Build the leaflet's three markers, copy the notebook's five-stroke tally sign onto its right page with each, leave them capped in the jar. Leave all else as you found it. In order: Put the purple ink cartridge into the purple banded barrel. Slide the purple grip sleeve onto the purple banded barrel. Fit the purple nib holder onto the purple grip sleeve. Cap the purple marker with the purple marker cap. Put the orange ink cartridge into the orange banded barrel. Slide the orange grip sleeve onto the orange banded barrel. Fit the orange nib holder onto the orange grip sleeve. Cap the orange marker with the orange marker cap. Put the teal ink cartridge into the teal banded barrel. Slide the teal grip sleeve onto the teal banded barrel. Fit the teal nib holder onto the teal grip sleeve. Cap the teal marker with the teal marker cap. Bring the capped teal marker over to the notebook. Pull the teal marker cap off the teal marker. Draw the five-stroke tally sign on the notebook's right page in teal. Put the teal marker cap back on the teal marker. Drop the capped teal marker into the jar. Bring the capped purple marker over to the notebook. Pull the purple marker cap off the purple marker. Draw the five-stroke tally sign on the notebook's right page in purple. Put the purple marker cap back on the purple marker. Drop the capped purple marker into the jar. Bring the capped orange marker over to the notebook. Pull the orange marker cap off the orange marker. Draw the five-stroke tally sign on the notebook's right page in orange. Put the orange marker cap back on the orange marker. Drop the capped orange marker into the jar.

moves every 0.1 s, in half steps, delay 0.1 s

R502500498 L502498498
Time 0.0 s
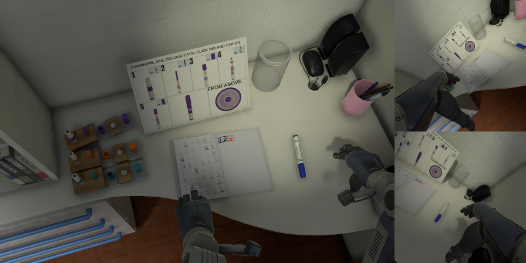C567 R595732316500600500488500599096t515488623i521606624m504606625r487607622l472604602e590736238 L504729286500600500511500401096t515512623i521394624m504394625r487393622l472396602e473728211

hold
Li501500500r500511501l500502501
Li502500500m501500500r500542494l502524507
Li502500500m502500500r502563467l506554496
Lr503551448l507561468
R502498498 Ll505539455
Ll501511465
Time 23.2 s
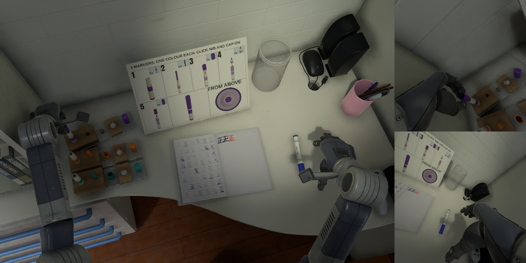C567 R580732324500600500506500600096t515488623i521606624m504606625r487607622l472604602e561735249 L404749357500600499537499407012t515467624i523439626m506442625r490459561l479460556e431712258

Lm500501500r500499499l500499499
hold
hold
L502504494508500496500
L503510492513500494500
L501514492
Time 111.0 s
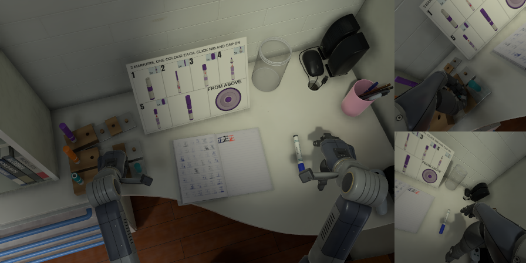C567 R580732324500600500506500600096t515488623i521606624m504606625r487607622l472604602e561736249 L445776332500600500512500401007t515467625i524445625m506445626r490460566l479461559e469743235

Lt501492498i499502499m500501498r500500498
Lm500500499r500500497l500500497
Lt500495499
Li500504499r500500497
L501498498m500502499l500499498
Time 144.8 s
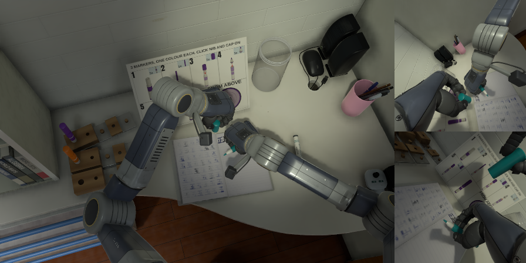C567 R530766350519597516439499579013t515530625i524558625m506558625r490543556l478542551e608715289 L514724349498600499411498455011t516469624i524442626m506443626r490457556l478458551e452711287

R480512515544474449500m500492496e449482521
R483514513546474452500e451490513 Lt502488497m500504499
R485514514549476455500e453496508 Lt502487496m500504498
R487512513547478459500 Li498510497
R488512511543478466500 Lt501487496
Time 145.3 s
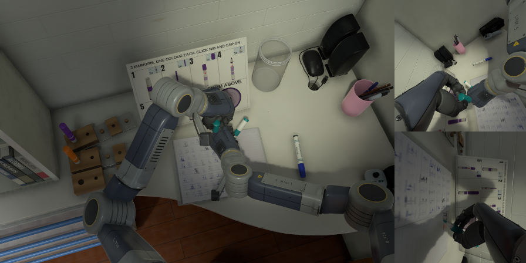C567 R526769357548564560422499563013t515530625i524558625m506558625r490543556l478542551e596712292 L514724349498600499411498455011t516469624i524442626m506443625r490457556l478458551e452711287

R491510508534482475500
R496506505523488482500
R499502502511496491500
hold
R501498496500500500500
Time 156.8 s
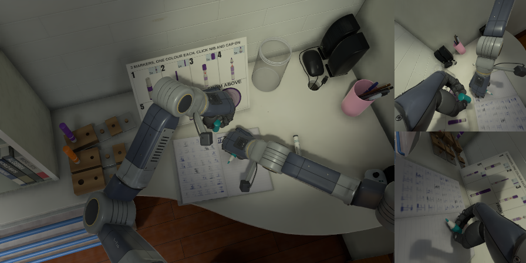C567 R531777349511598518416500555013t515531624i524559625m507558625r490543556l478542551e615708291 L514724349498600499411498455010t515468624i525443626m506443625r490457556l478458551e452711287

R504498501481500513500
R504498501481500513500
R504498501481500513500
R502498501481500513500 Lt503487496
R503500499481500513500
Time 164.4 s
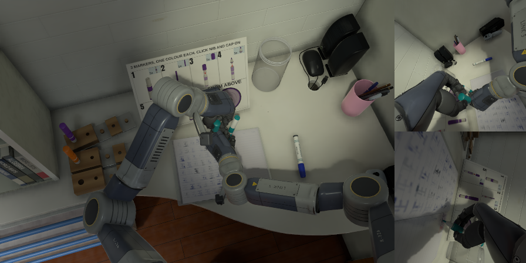C567 R525770359545557569416500555014t515533624i523561624m506561625r490543556l478542551e594708294 L514724349498600499411498455010t515468624i524443626m506443625r490457556l478458551e452711287

R506512506
hold
R503502499
hold
hold
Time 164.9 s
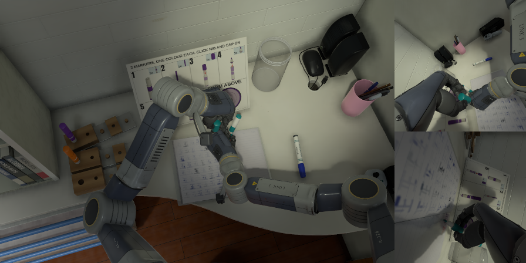C567 R526772360545557569416500555014t514533624i523561624m506561625r490543556l478542551e594709294 L514724349498600499411498455010t515468624i524443626m506443625r490457556l478458551e452711287

hold
hold
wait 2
R511498499
R521498501
R527498503e520494503
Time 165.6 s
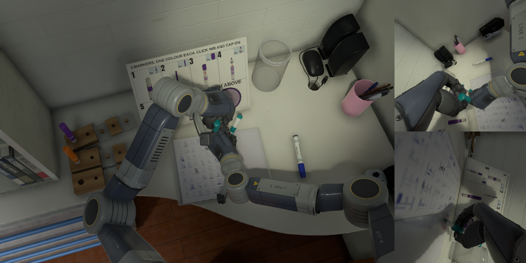C567 R527772360545558568416500555014t514533624i523561624m506561625r490543556l478542551e595709294 L514724349498600499411498455010t515468624i524443626m506443625r490457556l478458551e452711287

R525498502t502512496m499494498
R514492496
R501488492
R496488492
hold
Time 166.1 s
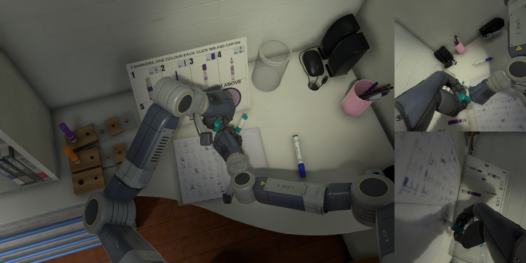C567 R530771359545558569416500555013t515533624i523561624m506561625r490543556l478542551e599708294 L514724349498600499411498455010t515468624i524443626m506443625r490457556l478458551e452711287

hold
hold
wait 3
R491498497
R482500496
R489506501
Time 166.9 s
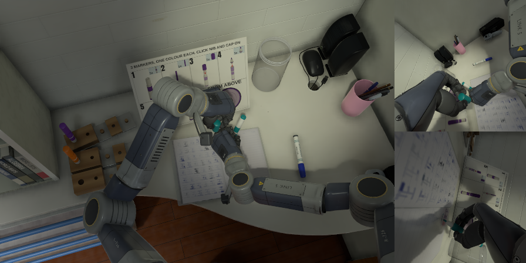C567 R528771359545558569416500555013t515533624i523561624m506561625r490543556l478542551e598708294 L514724349498600499411498455010t515468624i524443626m506443625r490457556l478458551e452711287

R503510505
R507506504
R504502499
R504500487
R506500475
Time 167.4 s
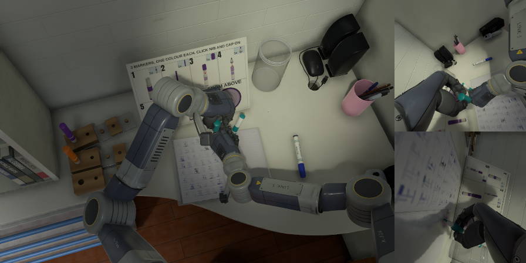C567 R528772359545558568416500555013t515533624i523562624m506561625r490543556l478542551e597709294 L514724349498600499411498455010t515468624i524443626m506443625r490457556l478458551e452711287

R506500470t500512497
R505498472
R499492477e499496502
R496488486
R494490504
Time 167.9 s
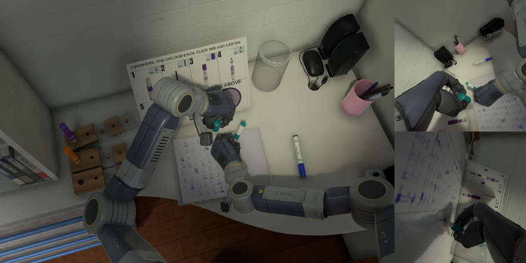C567 R528771353544558569416500555014t515533624i523561624m506561625r490543556l478542551e599709294 L514724349498600499411498455010t515468624i524443626m506443625r490457556l478458551e452711287

R496496520
R501502522
R506508513
R507508504
R506502500
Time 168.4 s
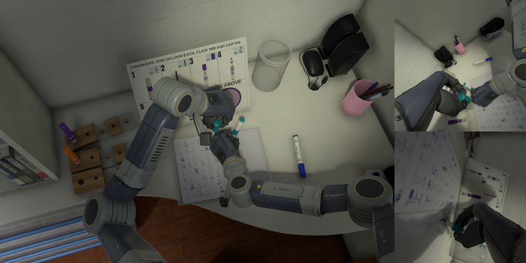C567 R528772357545558568416500555014t514533624i523561624m506561625r490543556l478542551e598708294 L514724349498600499411498455010t515468624i524443626m506443625r490457556l478458551e452711287

R511500499
R517498499
R512492496
R499488491
R480490489
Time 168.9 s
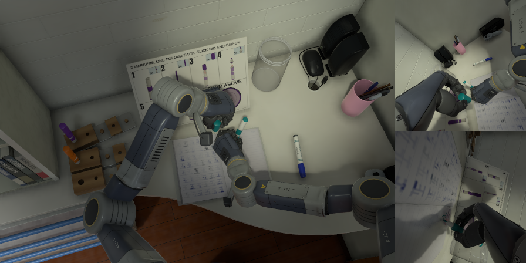C567 R530771357545558568416500555014t514533624i523561624m506561625r490543556l478542551e600709294 L514724349498600499411498455010t515468624i524443626m506443625r490457556l478458551e452711287

R470496494
R482504503
R499510508
hold
R504500499
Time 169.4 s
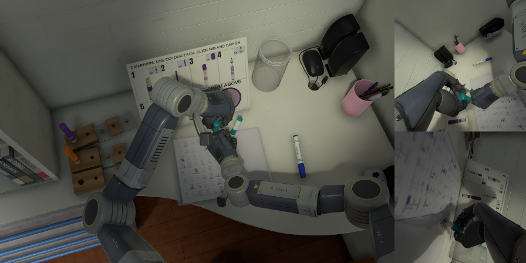C567 R527772358545558568416500555014t514533624i523561624m506561625r490543556l478542551e596709294 L514724349498600499411498455010t515468624i524443626m506443625r490457556l478458551e452711287

R503498491
R503500484e501498503
R504500480
R504498480m500493497
R501492484
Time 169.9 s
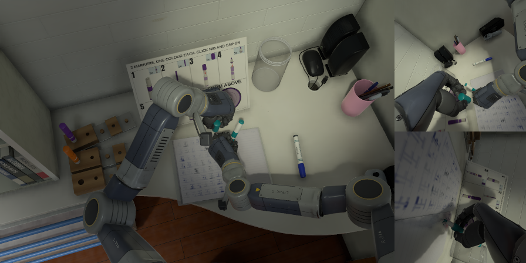C567 R527772355545558569416500555014t514533624i523561624m506561625r490543556l478542551e597709294 L514724349498600499411498455010t515468624i524443626m506443625r490457556l478458551e452711287

R494488485
R491488491
R489496496
R496504505
R506510508
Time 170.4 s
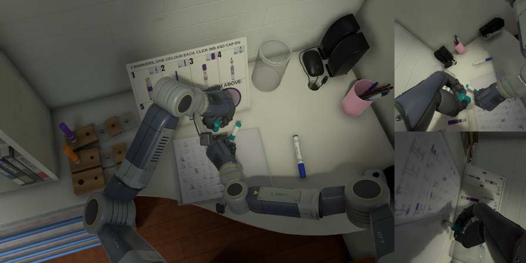C567 R525771353545558569416500555014t514533624i523561624m506561625r490543556l478542551e596709294 L514724349498600499411498455010t515468624i524443626m506443625r490457556l478458551e452711287

R507508504
R506502500
R511498499
R516498501
R520500503
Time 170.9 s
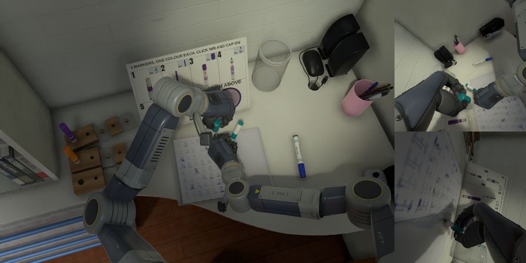C567 R528772354545558569416500555014t514533624i523561624m506561625r490543556l478542551e598710293 L514724349498600499411498455010t515468624i524443626m506443625r490457556l478458551e452711287

R521500501
R523498501
R519496500
R508492494
R499488489e498492506
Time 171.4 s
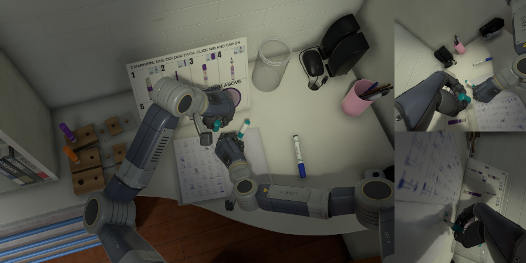C567 R532772355545558568416500555014t514533624i523561624m506561625r490543556l478542551e602710293 L514724349498600499411498455010t515468624i524443626m506443625r490457556l478458551e452711287

R497490491
hold
R501498498
hold
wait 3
Rt502512496i499495499
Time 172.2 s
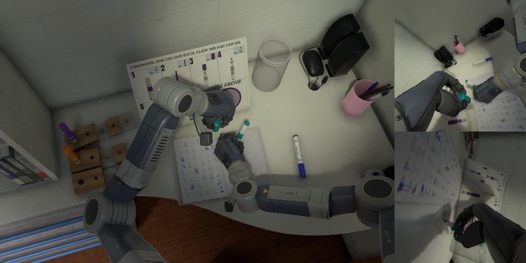C567 R531771354545558569416500555014t514533624i523561624m506561625r490543556l478542551e602708294 L514724349498600499411498455010t515468624i524443626m506443625r490457556l478458551e452711287

hold
hold
hold
hold
R501490498
R501482498497502501500
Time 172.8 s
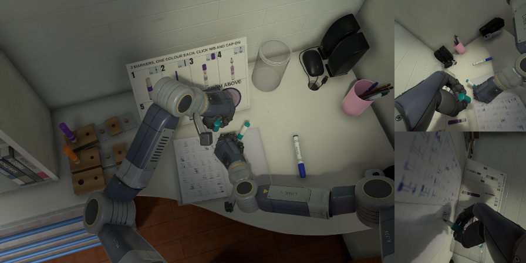C567 R531771354545558569416500555013t515533624i523562625m506561625r490543556l478542551e602708294 L514724349498600499411498455010t515468624i524443626m506443625r490457556l478458551e452711287

R504480495485508512500
R507480492473514523500
R511478493461522533500
R512474489453526541500e534490499
R513474487451526547500e542494493
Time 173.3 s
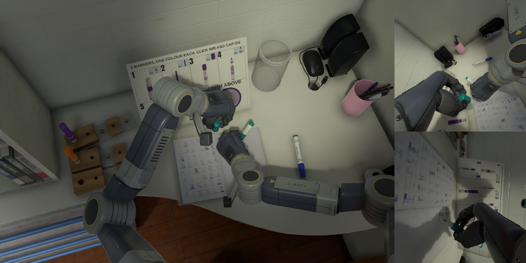C567 R532767352541576551423498563013t515533624i523562625m506561625r490543556l478542551e607707294 L514724349498600499411498455010t515468624i524443626m506443625r490457556l478458551e452711287

R514476490453526552500e547506484 L506500496
R516478489454526554500e548516476 L525510483
R517480487456526555500t500511497i500493498e546522469 L547520467499500497500
R518488483460526556500e546534458 L564530454
R522494480463526559500e546546444 L570534448499500497500
